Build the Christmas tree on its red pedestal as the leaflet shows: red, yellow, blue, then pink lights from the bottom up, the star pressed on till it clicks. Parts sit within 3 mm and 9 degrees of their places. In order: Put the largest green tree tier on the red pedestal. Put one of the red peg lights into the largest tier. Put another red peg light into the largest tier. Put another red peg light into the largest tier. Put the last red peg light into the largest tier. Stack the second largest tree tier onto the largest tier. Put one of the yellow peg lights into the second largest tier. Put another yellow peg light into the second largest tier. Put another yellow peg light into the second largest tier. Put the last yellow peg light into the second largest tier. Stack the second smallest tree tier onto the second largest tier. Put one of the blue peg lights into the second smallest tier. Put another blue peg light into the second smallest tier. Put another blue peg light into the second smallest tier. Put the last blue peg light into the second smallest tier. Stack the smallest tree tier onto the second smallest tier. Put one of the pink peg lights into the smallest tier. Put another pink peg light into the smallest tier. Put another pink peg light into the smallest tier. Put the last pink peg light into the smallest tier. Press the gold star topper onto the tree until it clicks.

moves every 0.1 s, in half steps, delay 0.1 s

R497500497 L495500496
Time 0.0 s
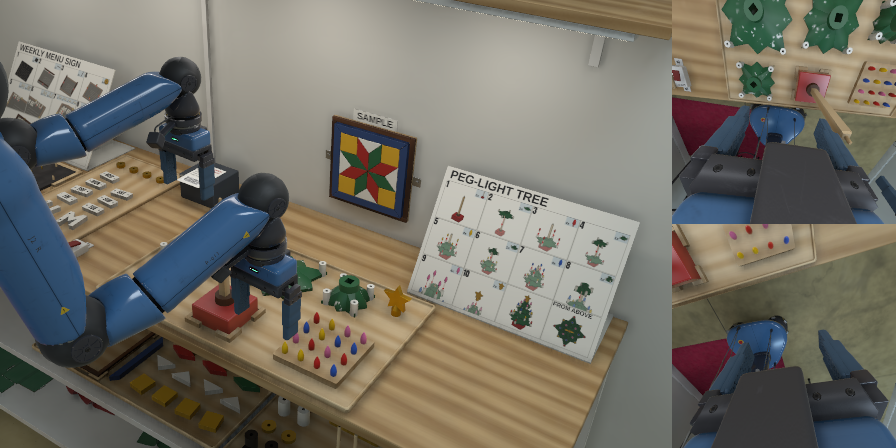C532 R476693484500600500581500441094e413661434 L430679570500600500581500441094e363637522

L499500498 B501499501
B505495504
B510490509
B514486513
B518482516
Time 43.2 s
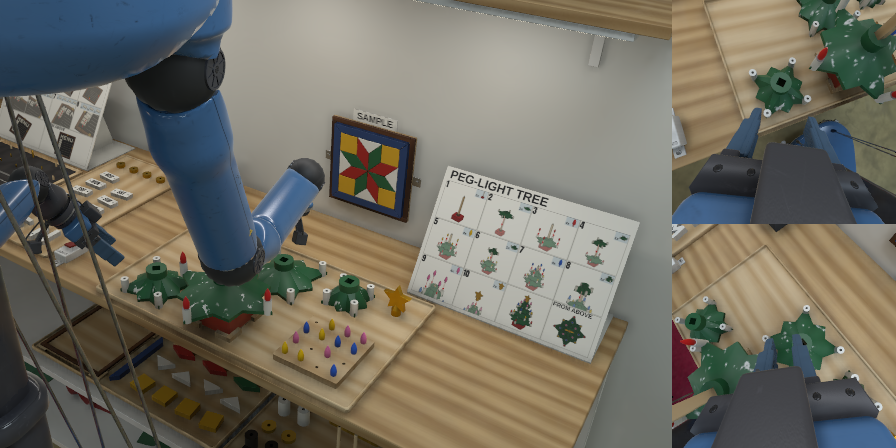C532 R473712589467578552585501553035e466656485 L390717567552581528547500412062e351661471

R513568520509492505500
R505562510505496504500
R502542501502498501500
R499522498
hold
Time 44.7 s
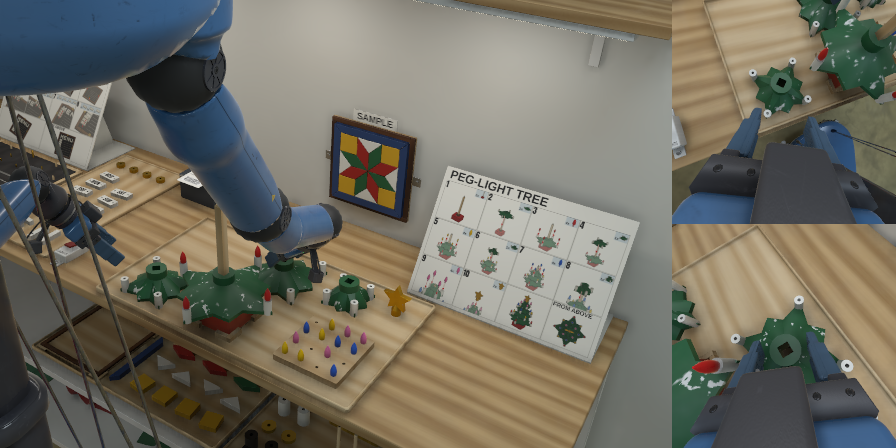C532 R476735593461574555582500558062e473647499 L390717567552581528547500412062e351661471

R500502500501502498500
R500500500
R498500499500500500460
R498498499500500500460
R500498500500500500460
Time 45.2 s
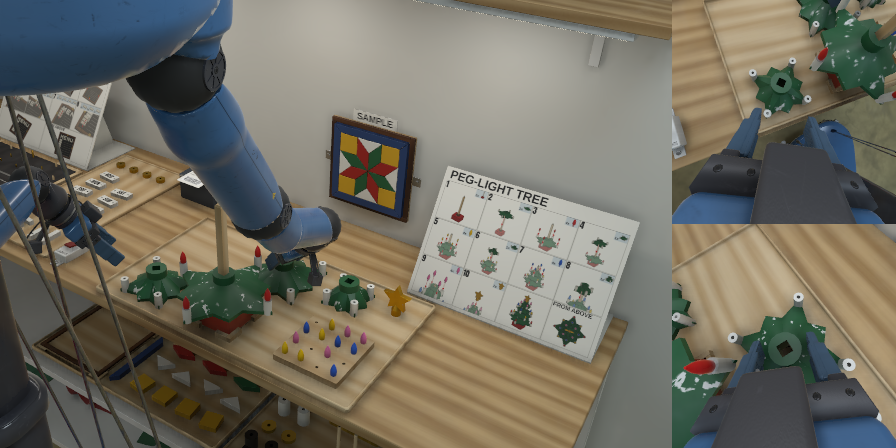C532 R476736592462574555582500557062e473648498 L390717567552581528547500412062e351661471

hold
R500500500500500500460
R500500500500500500490
R500498500500500500490
R505488506500500500490
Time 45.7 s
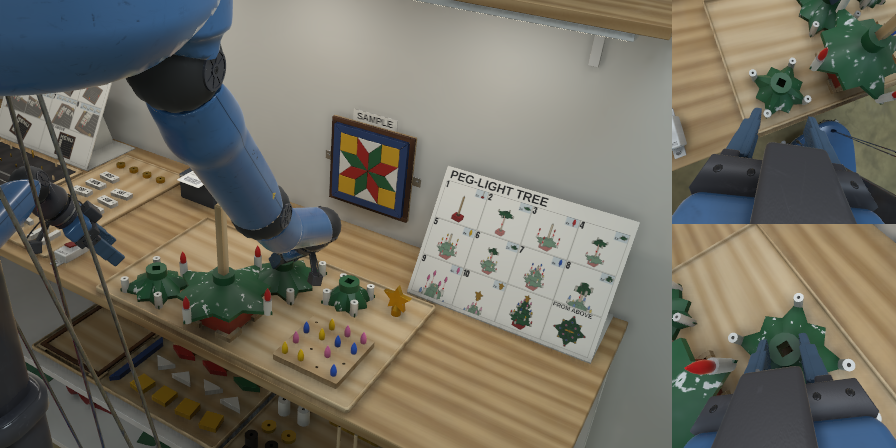C532 R476735592462574555582500557042e473648498 L390717567552581528547500412062e351661471

R509472513
R517450521
R522430523
R525410522
R522402517
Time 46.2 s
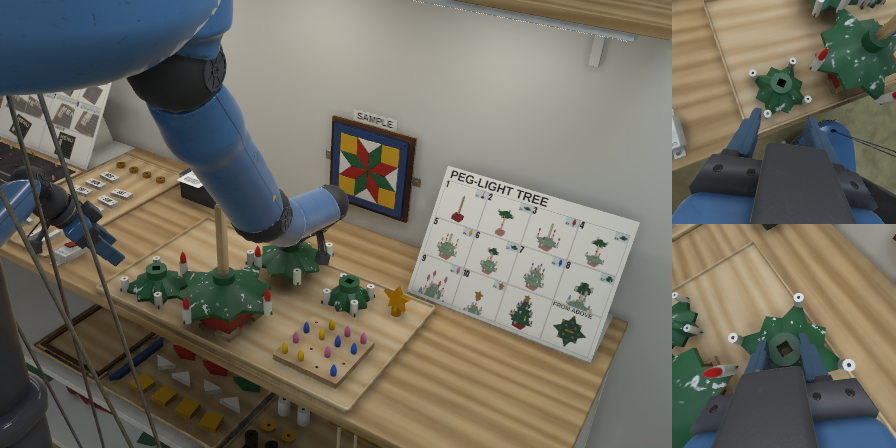C532 R481720598462575555582500557042e473649496 L390717567552581528547500412062e351661471

R515398506
R507396496
R498396485
R488398476
R480402467
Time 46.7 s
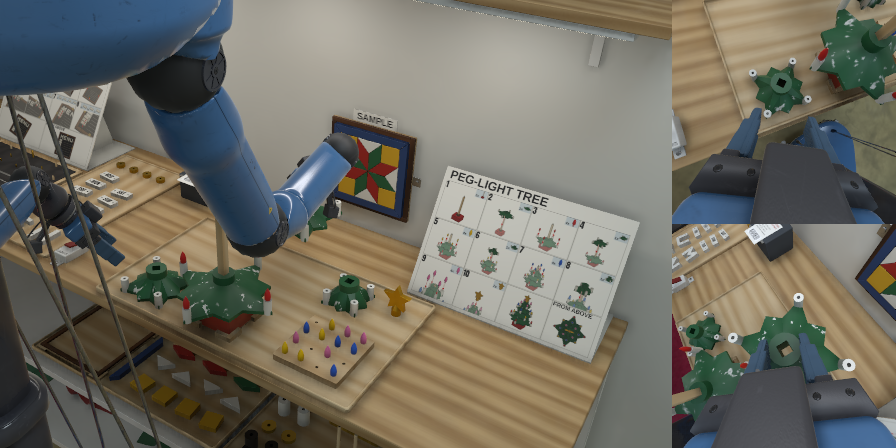C532 R482691596463575555582499557042e471652490 L390717567552581528547500412062e351661471

R474406461
R465412456
R458418452
R451426446
R446432441
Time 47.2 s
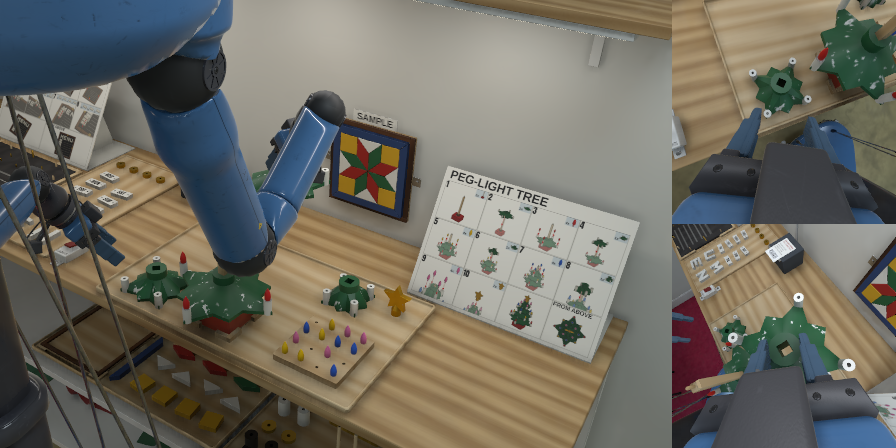C532 R473668583463575555582499557042e467657483 L390717567552581528547500412062e351661471

R439440437
R434450433
R429466429
R427482429
R435502437
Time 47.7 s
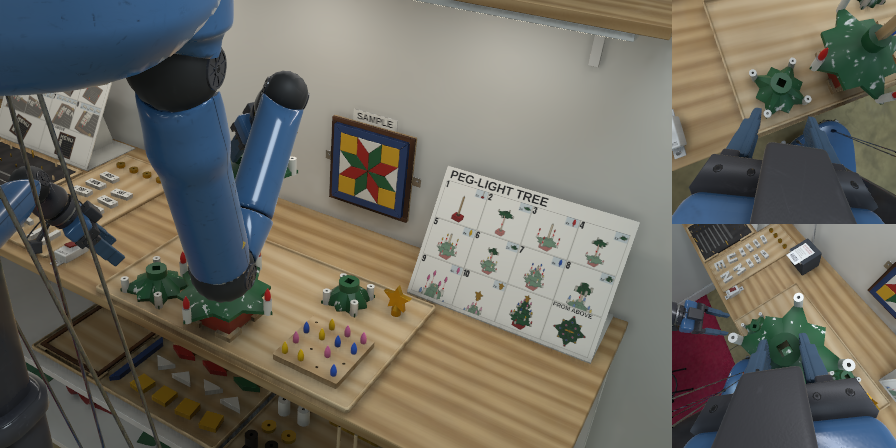C532 R455656564463575555582499557042e459661470 L390717567552581528547500412062e351661471

R448518450
R467522470
R487516488
R497510497
hold
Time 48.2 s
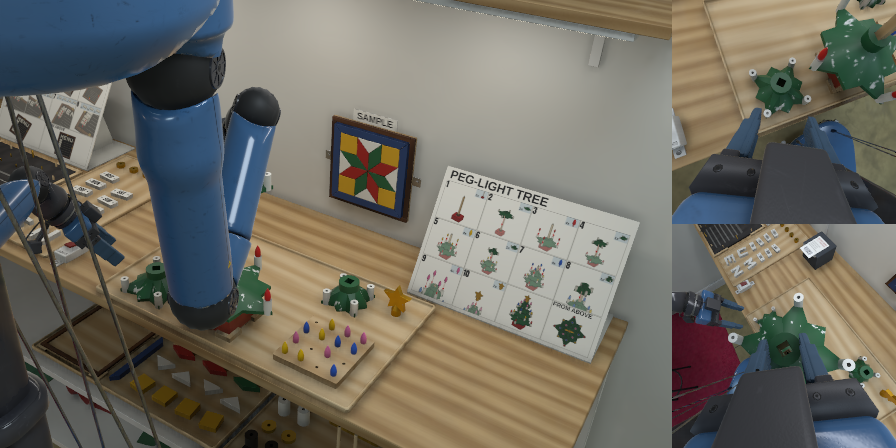C532 R447660556462574555582500557042e455663460 L390717567552581528547500412062e351661471

hold
hold
hold
hold
R500508500
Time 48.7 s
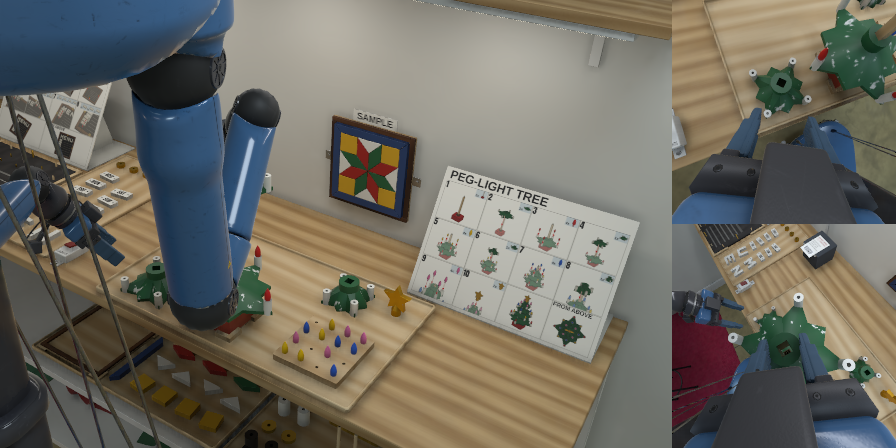C532 R447661556462574555582500557042e455663460 L390717567552581528547500412062e351661471

R501520498
R501526498
R500526500
R501532498
R501538498
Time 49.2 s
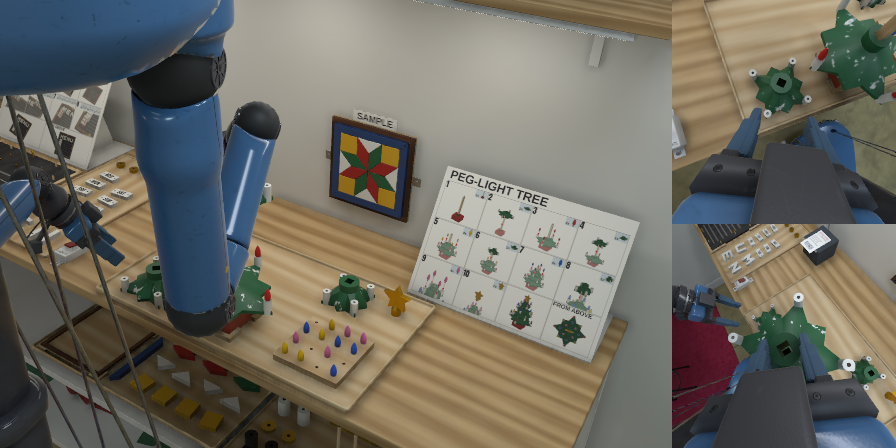C532 R447668556462575555582500557042e454663456 L390717567552581528547500412062e351661471

R500548500
R500556500
R500560500
R500560500
R500558500
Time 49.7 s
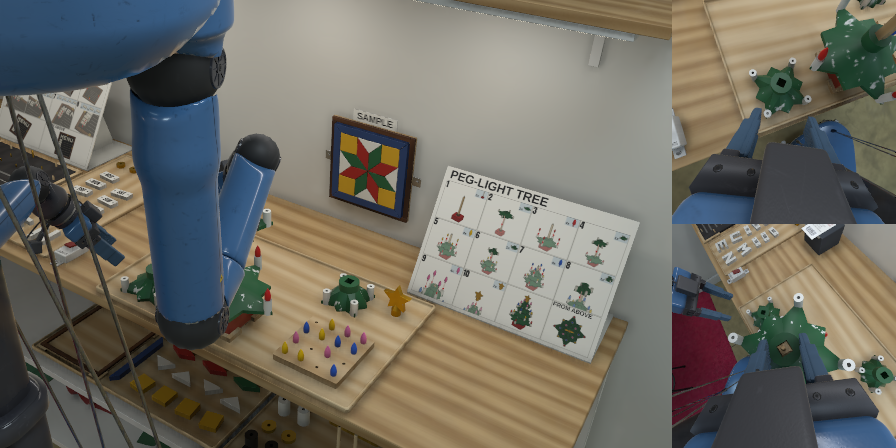C532 R447684556462574555582500557042e453663449 L390717567552581528547500412062e351661471

R500558500
R500560500
R500558500
R500556500
R500552500
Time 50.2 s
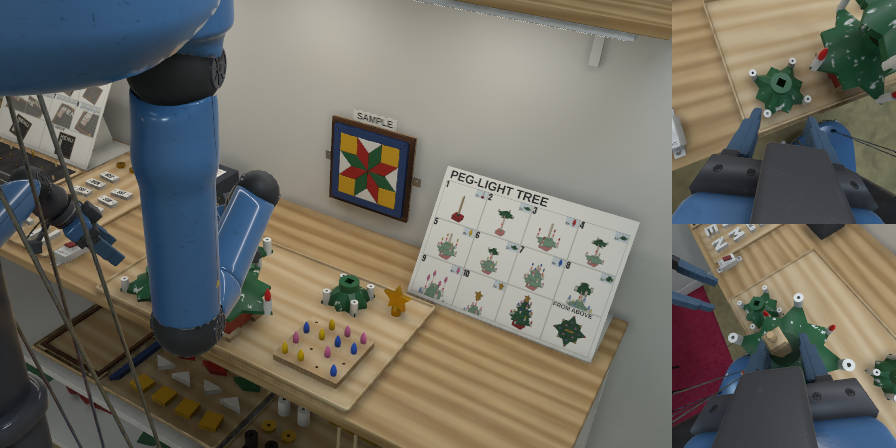C532 R447701556462574555582500557042e452663446 L390717567552581528547500412062e351661471

R500538500
R500522500
R500508500
hold
hold
R500500500500500500520
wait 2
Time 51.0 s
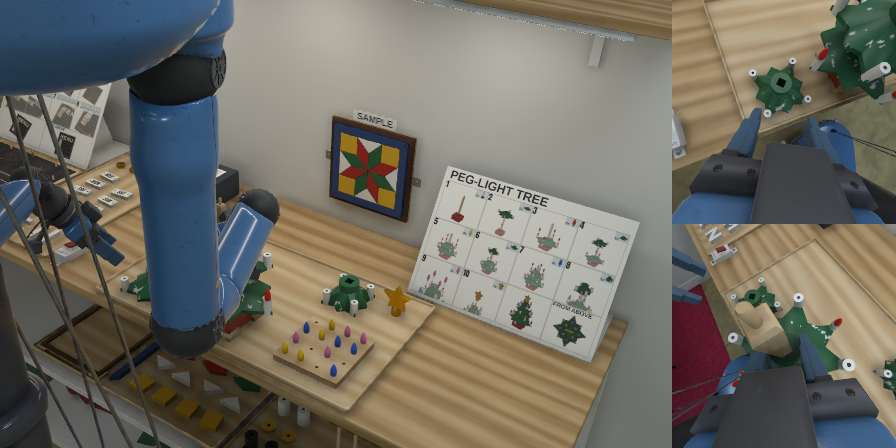C532 R447706556462574555582500557042e452663446 L390717567552581528547500412062e351661471

hold
hold
hold
R504496493
R511490482
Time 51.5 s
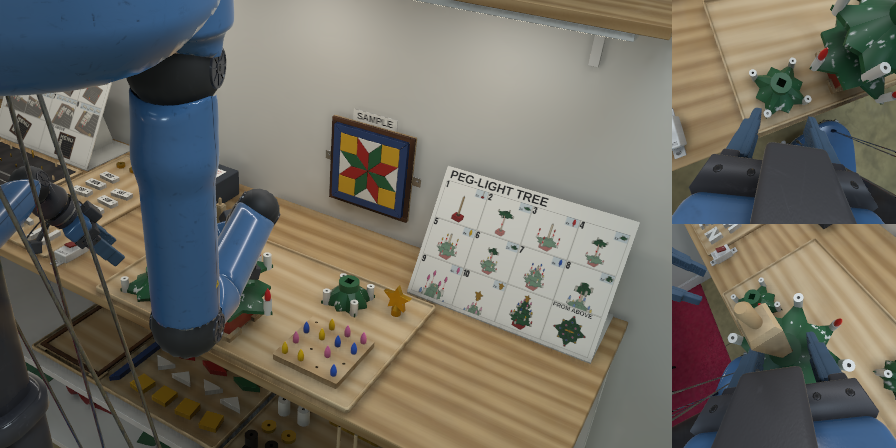C532 R448706556462574555582500557062e452663445 L390717567552581528547500412062e351661471

R522482469
R532476455
R534476454498504499500
R530482461496514499500
R530492469495522496500
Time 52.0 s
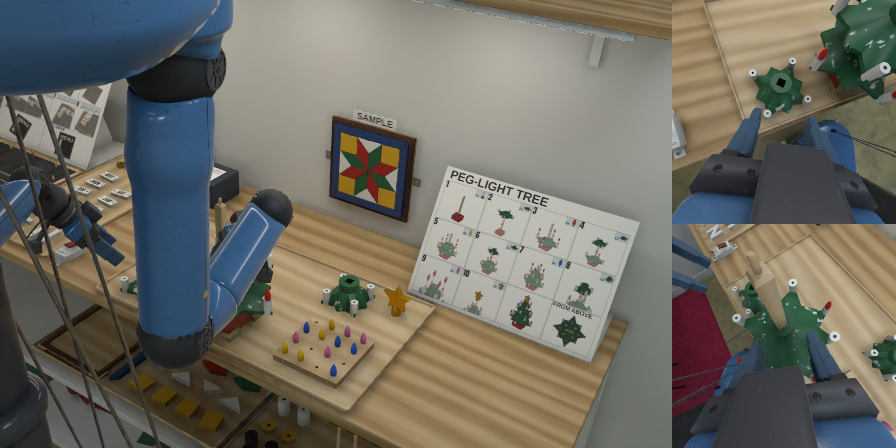C532 R455701545465575556585500553062e448662438 L390717566552581528547500412062e351661471

R534502470493530496500
R538508469491534495500
R542512469490534497500
R545516465490534497463
R545522465490534497500
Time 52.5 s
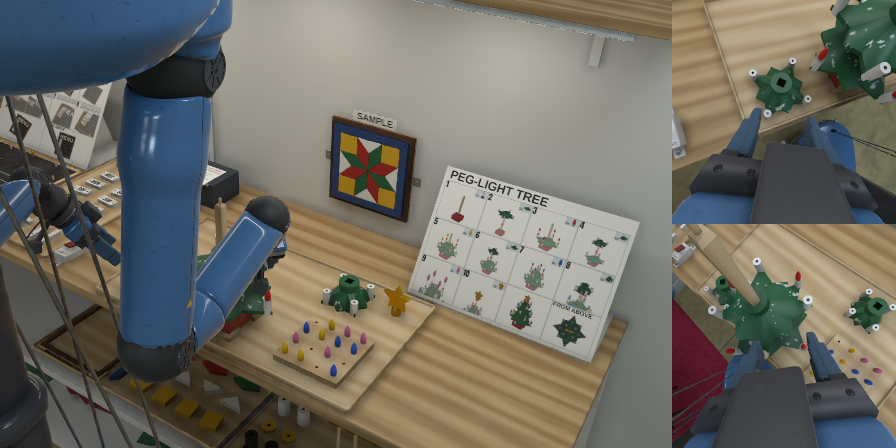C532 R466703536485581557597500525062e444660429 L390717567552581528547500412062e351661471

R547526468490534497500
R547532468490534499500
R546538470490534499500
R546542472492534500500
R543548473492534500500
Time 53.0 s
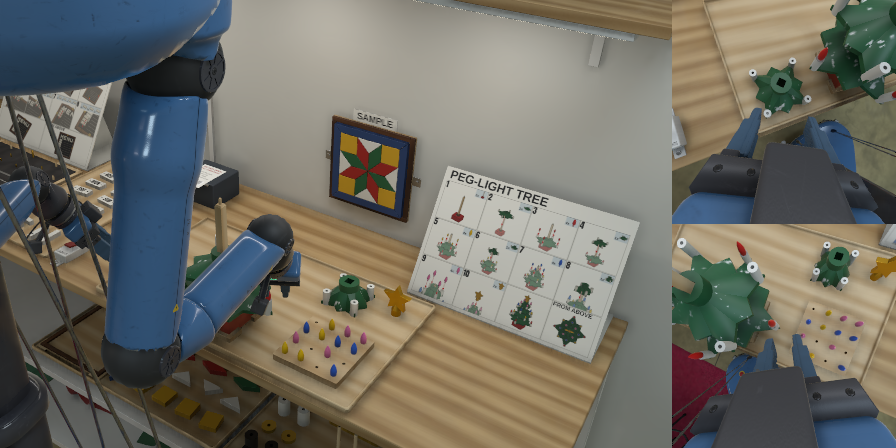C532 R479713528504586552600501492025e441659427 L390717567552581528547500412062e351661471

R538552476490534499500
R535554481491534502500
R532556484491536502500
R527558487491536502500
R520558489493534504500
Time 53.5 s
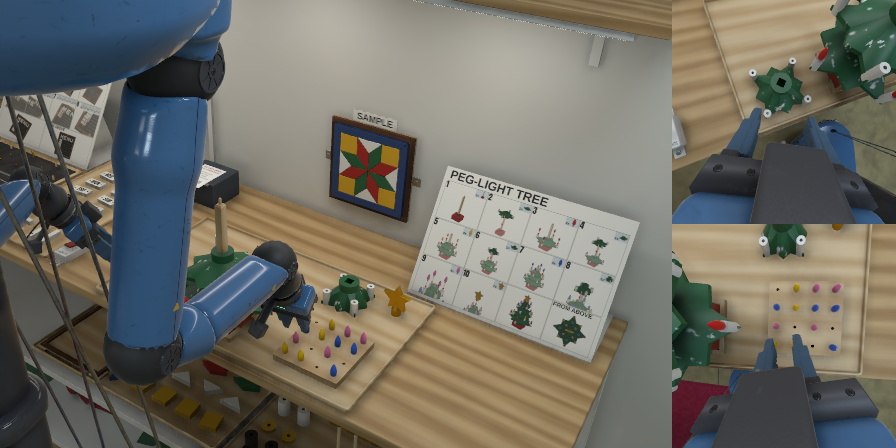C532 R489728522518590540591500459025e442660430 L390717567552581528547500412062e351661471

R512558493495526503500
R505554497496516501500
R501544498
R499528498500502500500
R498514499
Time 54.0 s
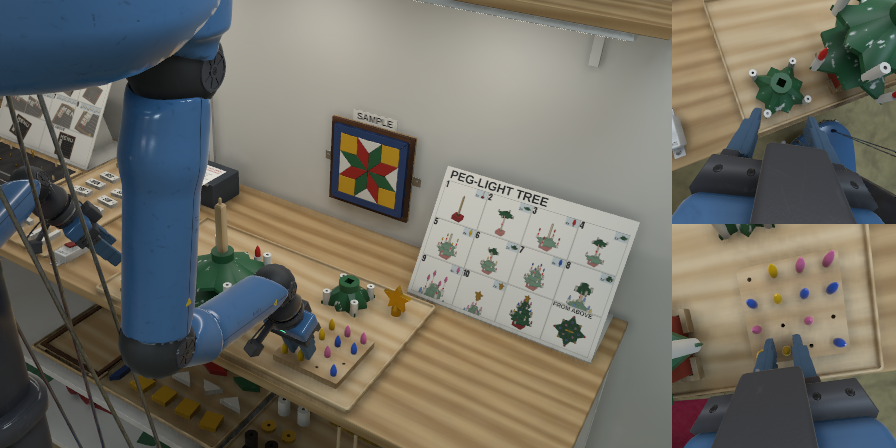C532 R491742521522591535585500447025e445661433 L390717567552581528547500412062e351661471

R500506500
hold
hold
hold
R499498498
R500498494500500500475
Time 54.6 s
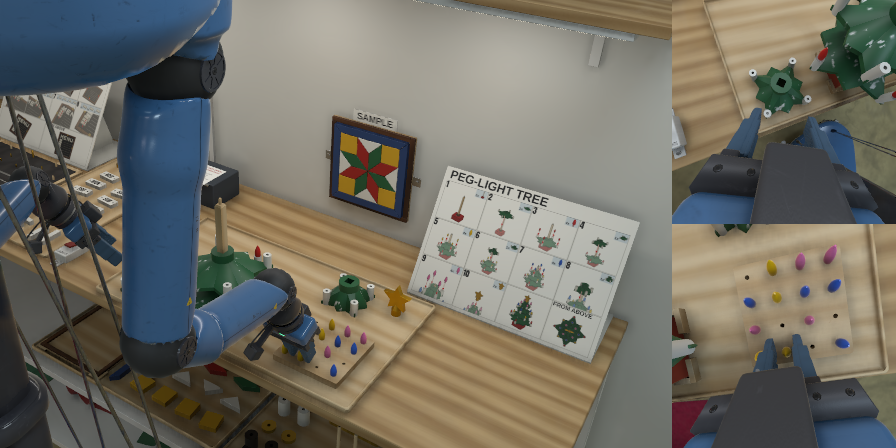C532 R490742521522591535585500447025e445661434 L390717567552581528547500412062e351661471

hold
hold
R500500500
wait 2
R500498500
R500488500
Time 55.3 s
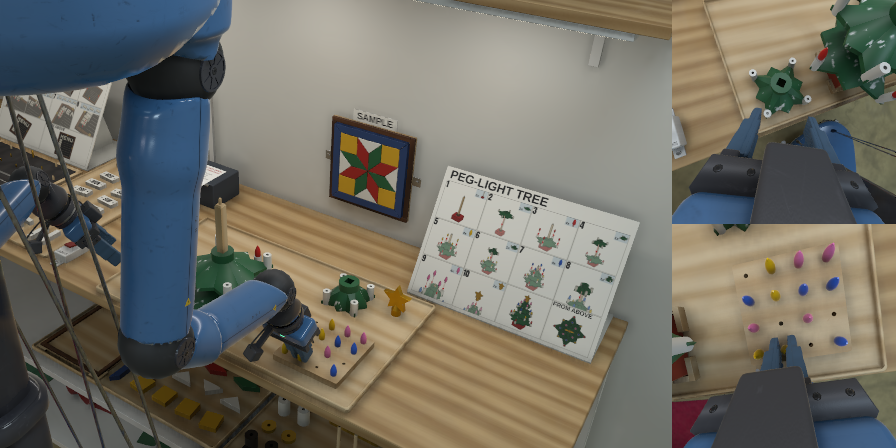C532 R490742521522591535585500447012e444661433 L390717567552581528547500412062e351661471

R500474500
R498454501
R493438502
R482424505
R468416509
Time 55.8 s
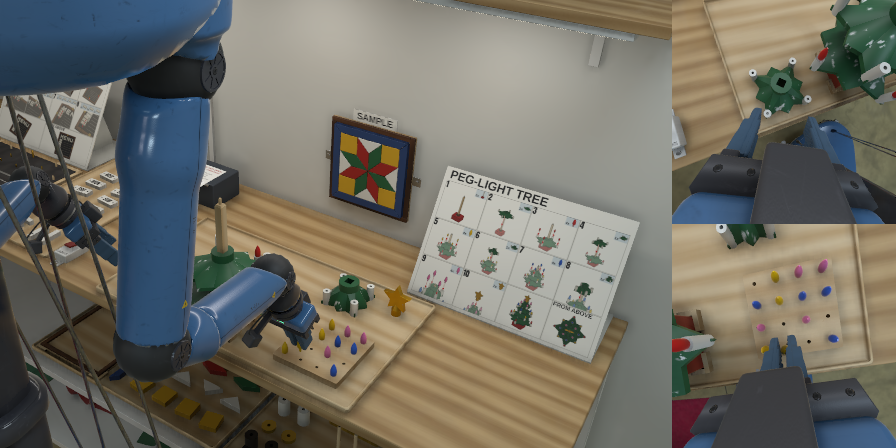C532 R489730521522591535585500447012e444660429 L390717567552581528547500412062e351661471

R456416516
R444422521
R435432525
R427442529499500502500
R420454533
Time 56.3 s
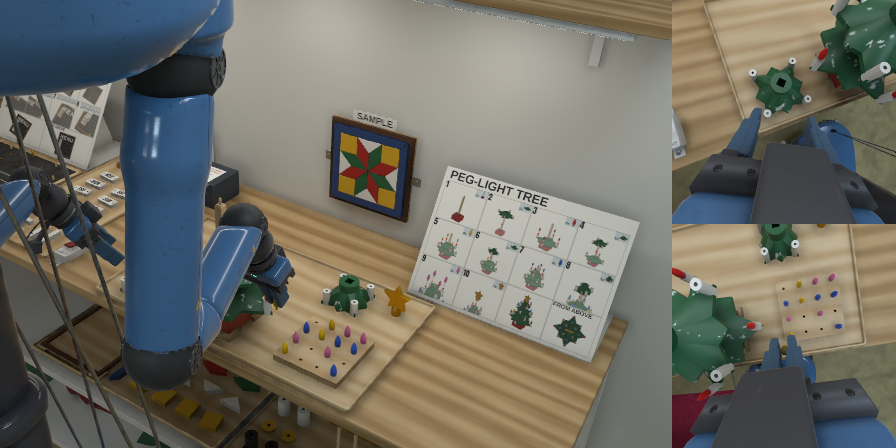C532 R475709526522591535584500447012e451660427 L390717567552581528547500412062e351661471

R417466534
R426480533
R440492526
R462502516
R481508507
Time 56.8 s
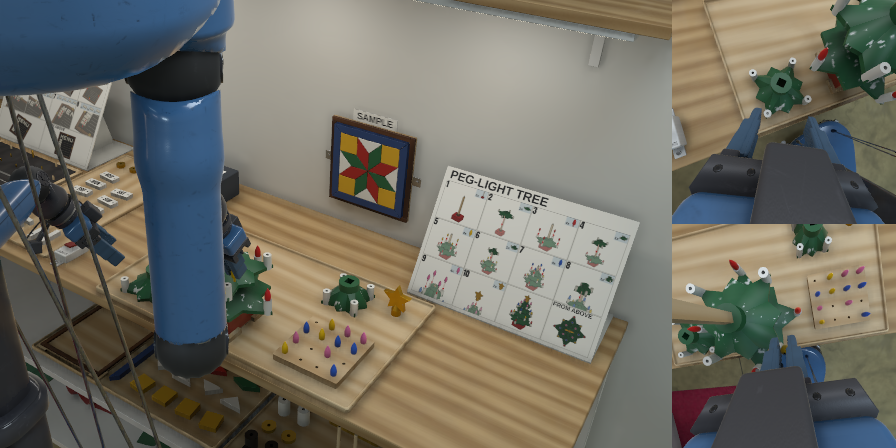C532 R456702534522591534584500446012e456662436 L390717567552581528547500412062e351661471

R493508502
hold
hold
hold
R500502500
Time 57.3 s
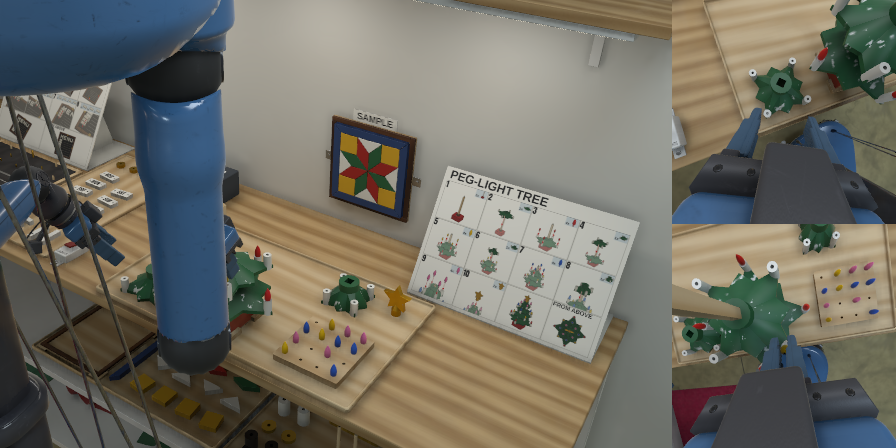C532 R454704534522591534585500447012e456662437 L390717567552581528547500412062e351661471

R502504499
R502508499
R500510500
R500512500
R500512500
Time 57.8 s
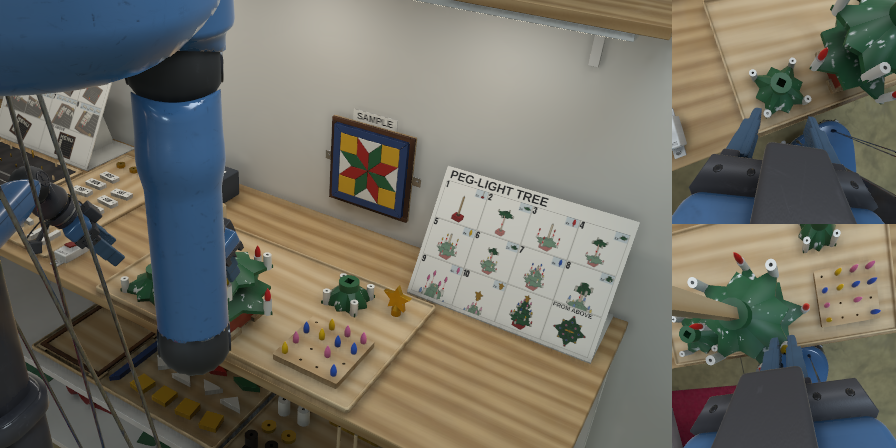C532 R454706534522591534585500447012e456662436 L390717567552581528547500412062e351661471

R500512500
R498510499
R498506499
hold
hold
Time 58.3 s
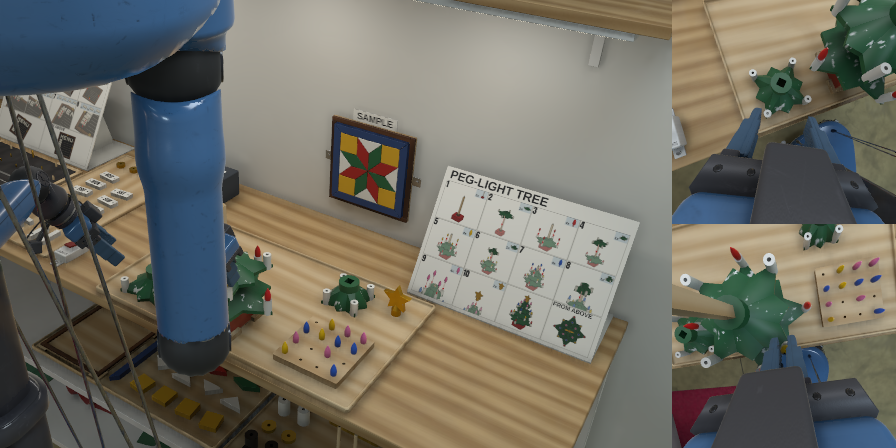C532 R454708534522591534585500447012e456662436 L390717567552581528547500412062e351661471

R500500500500500500513
hold
hold
hold
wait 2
R501496498
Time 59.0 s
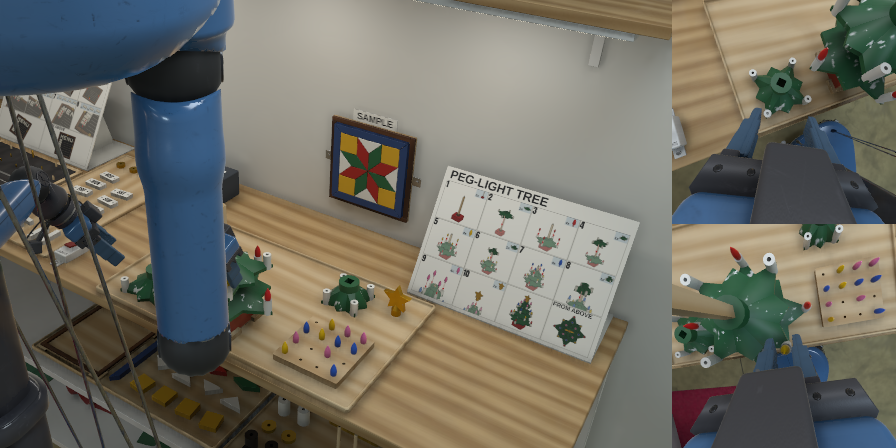C532 R454708534522591534585500447025e456662436 L390717567552581528547500412062e351661471

R501484498
R499472496
R495458494498500499500
R498450491496500501500
R519466485495500503500
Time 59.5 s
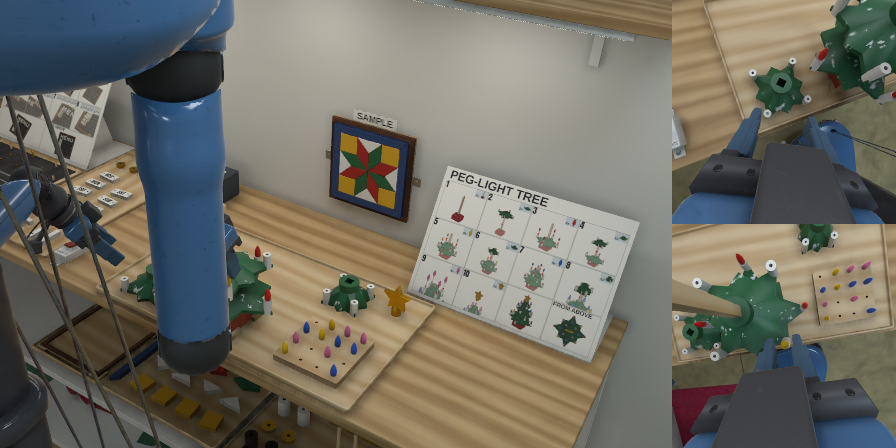C532 R454699533521592533585500447025e456662437 L390717567552581528547500412062e351661471

R542494479495500503500
R561522478494500505500
R571544479494500505500
R570562483495500503500
R564572487495500503500
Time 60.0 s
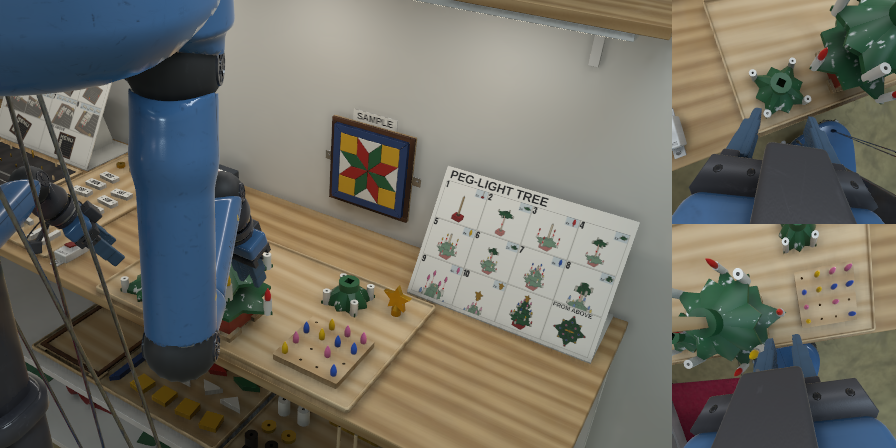C532 R470707527517594528585501447025e451661432 L390717566552581528547500412062e351661471

R554580493495500503500
R545586496496502501500
R537592496496500501500
R528592498496500501500
R515582498
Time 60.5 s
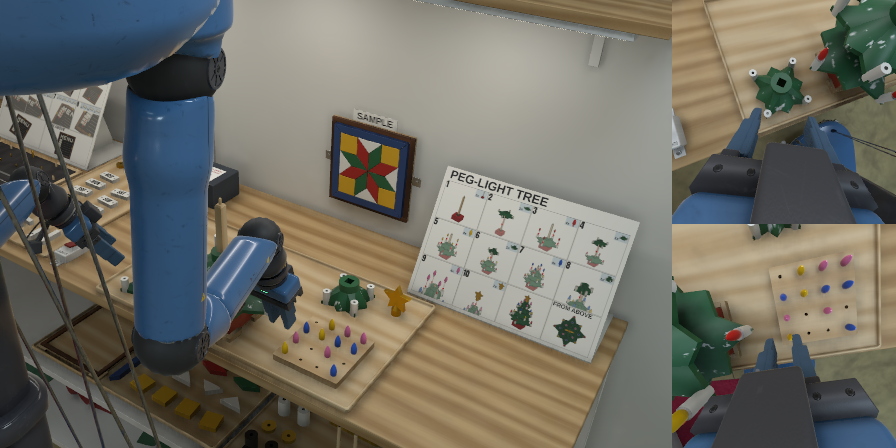C532 R482731526515596524585500447025e449662437 L390717567552581528547500412062e351661471

R504568499498500499500
R498546499
R498526499
R500510500
R500502500
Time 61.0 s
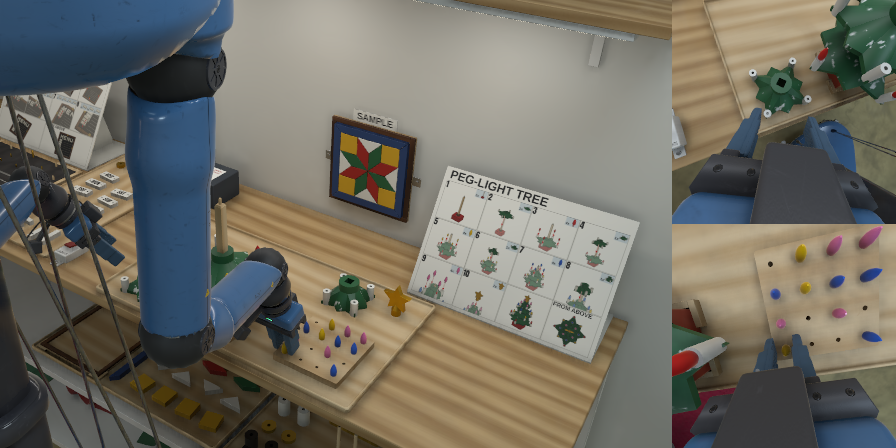C532 R482743526515596523585499447025e450662440 L390717567552581528547500412062e351661471

hold
R500500500
hold
R501500498
R501500496502500501475
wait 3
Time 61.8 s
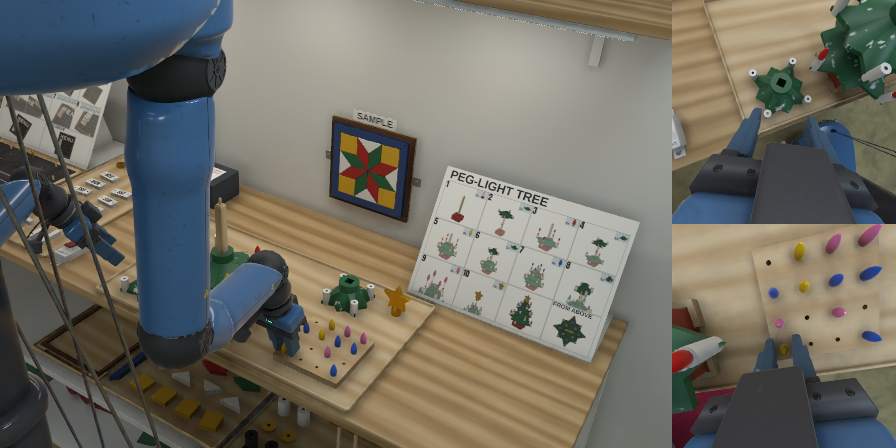C532 R482743525515596524585500447021e449662439 L390717567552581528547500412062e351661471

hold
hold
R498498499
R498486499
R498472499
R490454493499498502500
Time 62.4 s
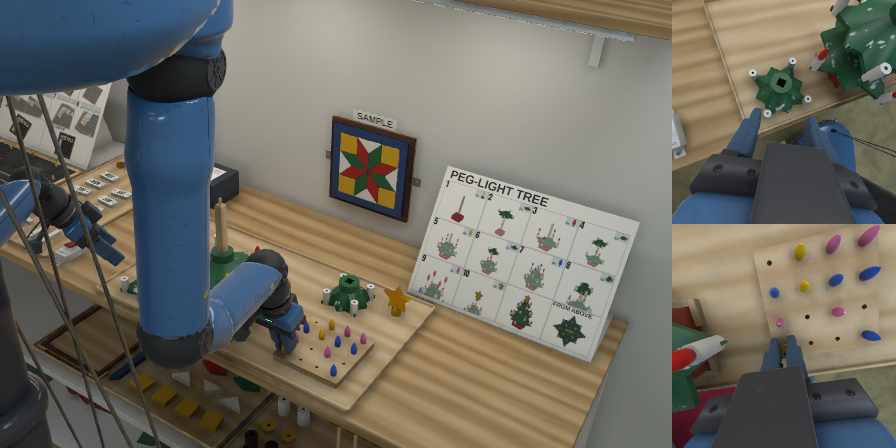C532 R482741526515596524585500447012e449662438 L390717567552581528547500412062e351661471

R475440485500494500500
R454434478500494500500
R436432475500494500500
R427432479500492500500
R422434488499492502500
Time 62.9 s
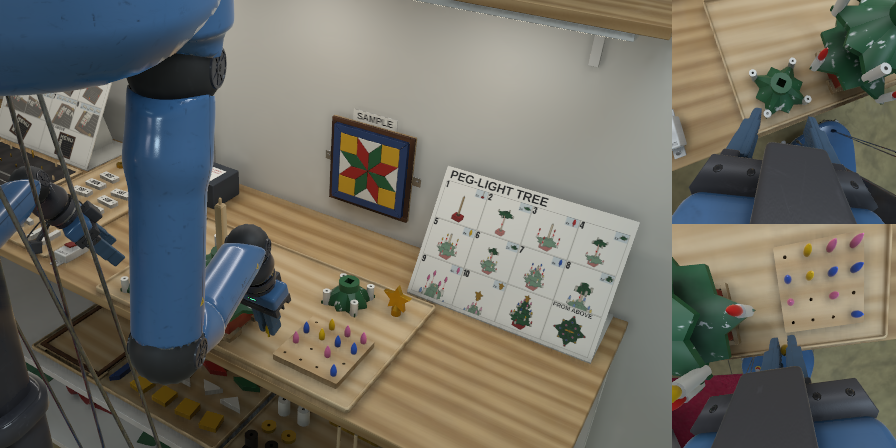C532 R471724520514596525587500451012e450660426 L390717567552581528547500412062e351661471

R420438502498494501500
R419442514499494502500
R418446530499494502500
R419452543499494502500
R423460559
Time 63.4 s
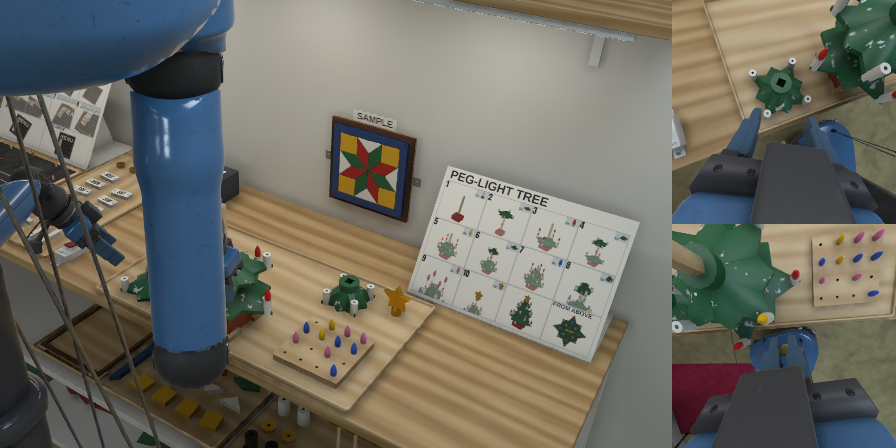C532 R449707524512596525590500456012e458661434 L390717567552581528547500412062e351661471

R429468571499496502500
R435480579500494500500
R441490581500494500500
R452500573
R466508561499496502500
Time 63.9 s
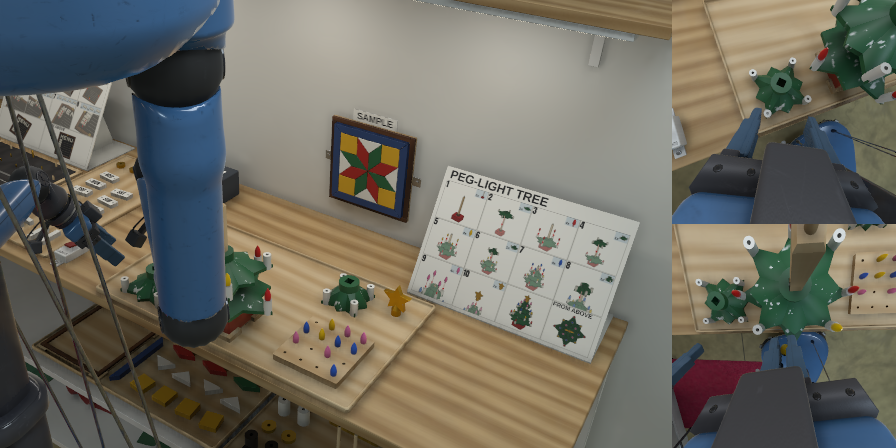C532 R431701544511596525592500460012e451663458 L390717567552581528547500412062e351661471

R479512536
R492512514
R497508503
hold
hold
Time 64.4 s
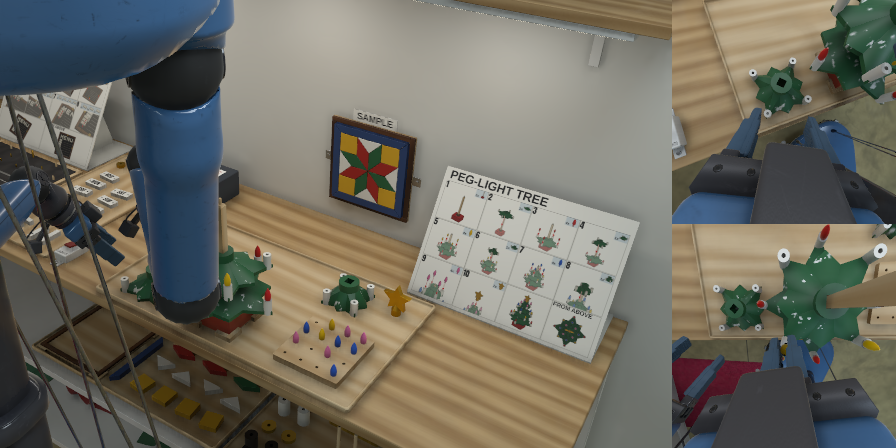C532 R427704551510596525592500462012e449662463 L390717567552581528547500412062e351661471

hold
R500502500
R501506498
R501508496
R501510498
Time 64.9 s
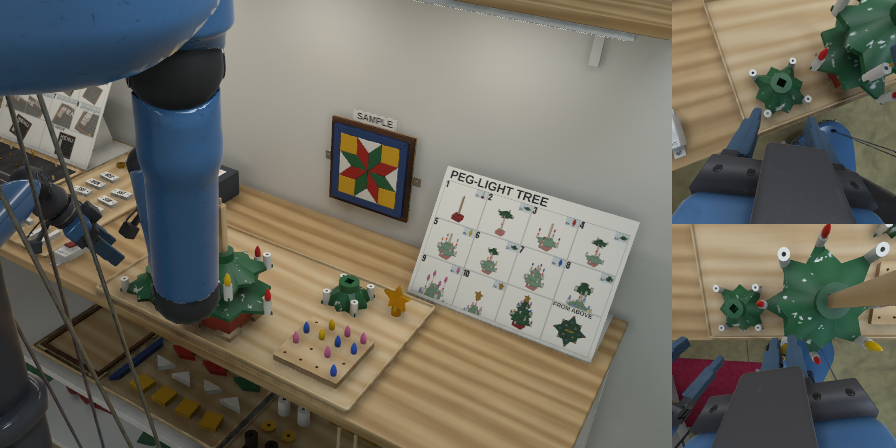C532 R427705551510596525592500462012e449662463 L390717567552581528547500412062e351661471

R500512500
R500512500
R499512502
R499510504
R499506502
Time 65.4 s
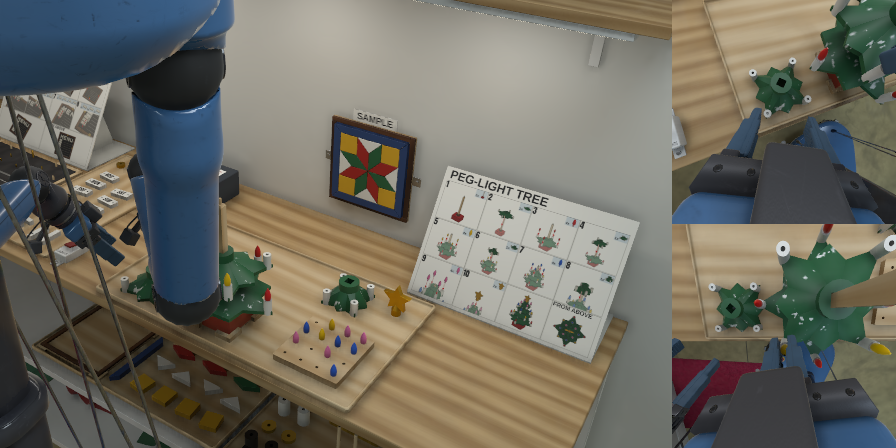C532 R427709551510596525592500462012e449662463 L390717567552581528547500412062e351661471

hold
hold
hold
R500500500500500500513
hold
hold
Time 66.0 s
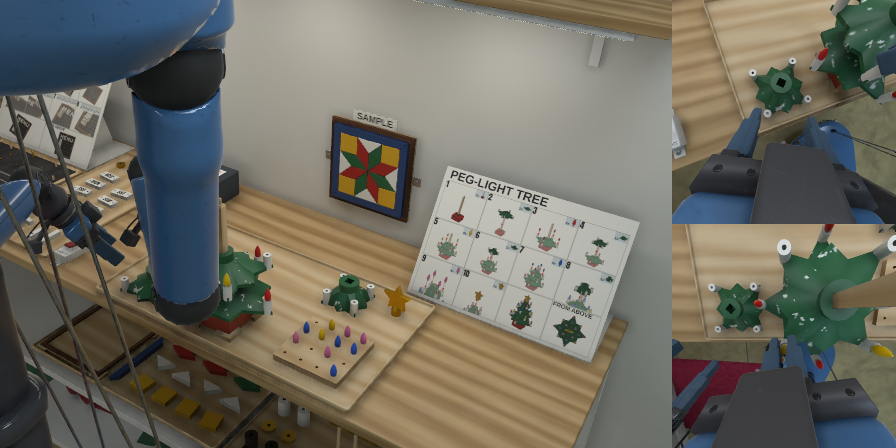C532 R427709551510596525592500462020e449662462 L390717567552581528547500412062e351661471

hold
R498490499
R499476498
R501466496501500498500
R504460495
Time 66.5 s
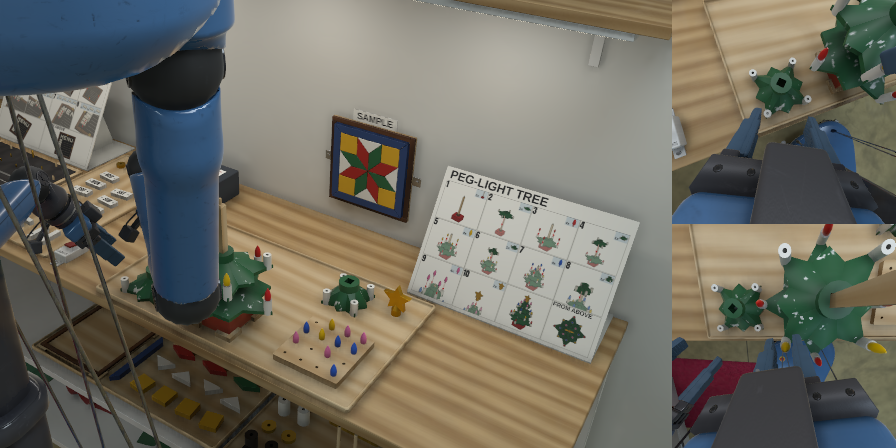C532 R427705551511596526592500462025e449662463 L390717567552581528547500412062e351661471

R513462491502502499500
R529472486
R550480479502504499500
R572484473504506499500
R590492470505506497500
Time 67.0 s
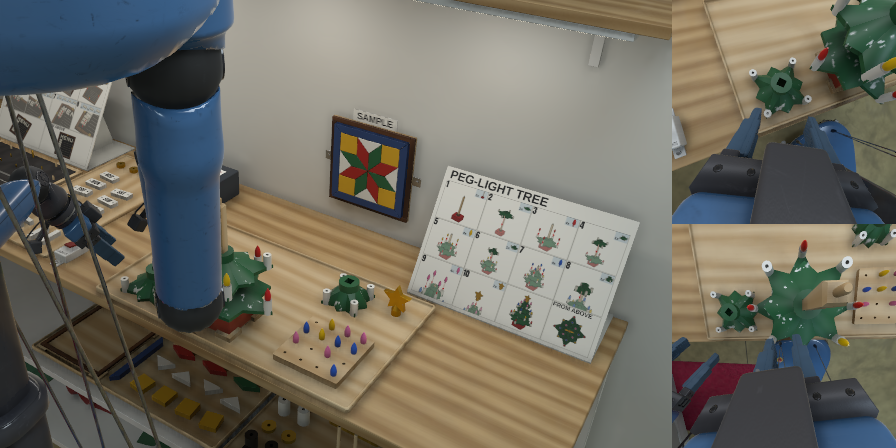C532 R437697546512595528591501459025e452663456 L390717567552581528547500412062e351661471

R600502471503506497500
R601512475503506497500
R602524480505504497500
R601534483505504497500
R596544486503506497500
